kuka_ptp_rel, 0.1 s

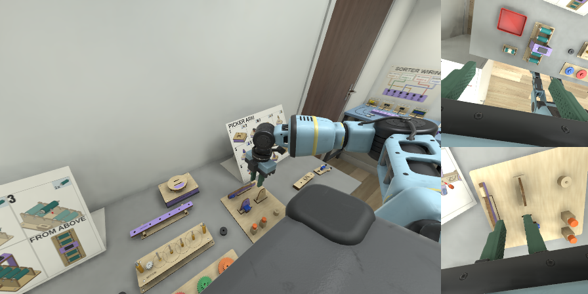R joints 109 79 -108 112 87 -78 -53, 383 -432 106, -1 1 -100, -100 7 1, 28. L joints 5 128 24 102 130 -93 24, 373 400 418, 0 0 -100, 0 -100 0, 110. Torso joints 494. Base. Head -37 35. Camera 115 -53 579, 66 -49 -57, -60 -80 0

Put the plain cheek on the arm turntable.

R: PTP_REL {A1 -0.66, A2 0.62, A3 -0.28, A4 0.02, A5 -0.51, A6 0.76, A7 -0.49}
L: PTP_REL {A1 -0.13, A2 0.03, A3 0.01, A4 -0.12, A5 0.00, A6 0.03, A7 -0.08}
